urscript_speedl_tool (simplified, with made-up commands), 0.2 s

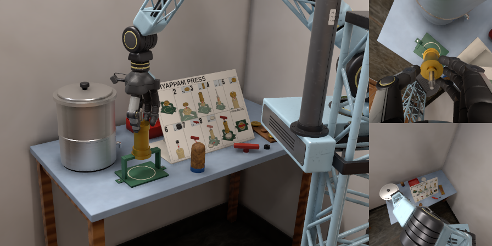R -127 566 1362, 1 100 -1, 32 0 95, 52, tips 0 -36 176, 30 27 176, 0 39 179, -30 25 176. Camera 768, 1 38 92, 100 -3 0

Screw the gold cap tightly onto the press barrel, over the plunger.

speedl(in_tool([0.000, 0.000, 0.001, 0.03, 0.04, 1.48]), a=5)
rq_move(193)
set_thumb([0.000, 0.000, 0.000])
set_index([0.000, 0.000, 0.000])
set_middle([0.000, 0.000, 0.000])
set_ring([0.000, 0.000, 0.000])
